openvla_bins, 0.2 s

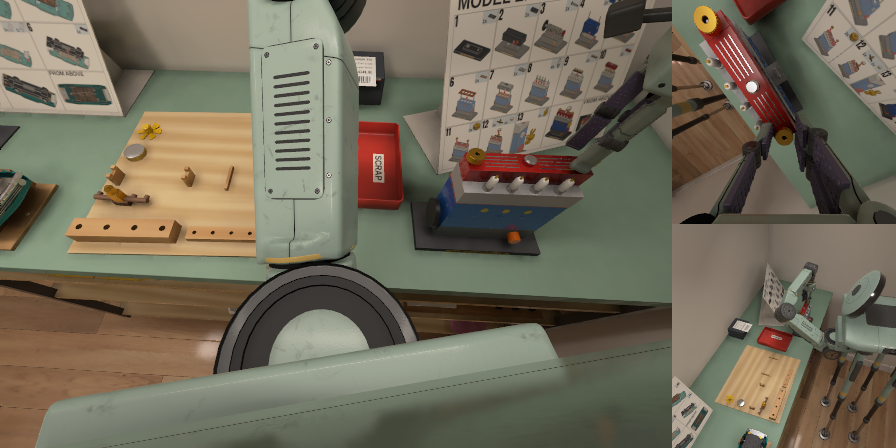R 322 -94 332, 0 48 88, 56 -73 39, 28. Base. Head -8 61. Camera 449, 0 -48 -88

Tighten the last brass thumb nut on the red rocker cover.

129 129 127 128 128 128 76 128 128 128 128 128
